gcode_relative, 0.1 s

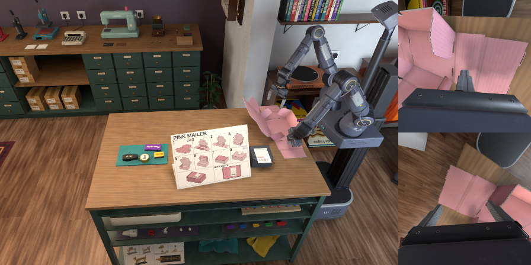R 440 -182 87, 12 4 -99, -55 83 -4, 109. L 446 187 41, 3 -45 -89, -6 89 -46, 0. Base. Camera 1116 1432 1249, -6 -75 -66, -100 8 1

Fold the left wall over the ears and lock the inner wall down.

T1 G91 G1 X0.9 Y6.3 Z7.1 A-0.9 B1.3 C7.0 S108.6
T2 G91 G1 X-4.7 Y17.9 Z-1.3 A4.6 B0.3 C0.0 S0.0
